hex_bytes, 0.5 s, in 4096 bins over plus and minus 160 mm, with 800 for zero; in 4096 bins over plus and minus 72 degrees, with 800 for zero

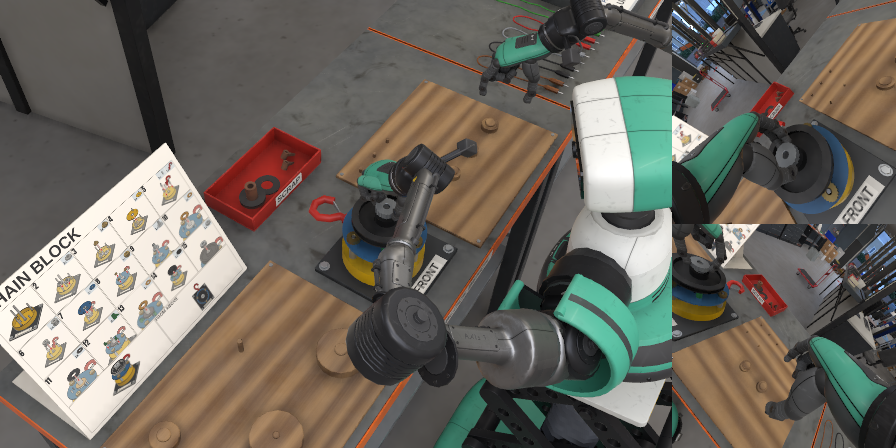R 330 943 1103, -1 100 0, -97 -1 24, 47, tips 15 4 124, 15 89 126, 7 43 74, -10 40 66, -21 39 59. L 93 1007 869, 0 100 0, 57 0 -82, 32, tips 15 -23 124, 24 -70 125, 6 -71 125, -9 -41 58, -22 -41 52. Base. Camera 2048, 0 77 63, 100 0 0

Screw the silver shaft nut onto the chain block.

80080080080080080081F80080080080080080080080080080080080080080080080281C8037EF7FBDC5D1880E7F47F38008008008008008007F77ED7EC800800800800800800
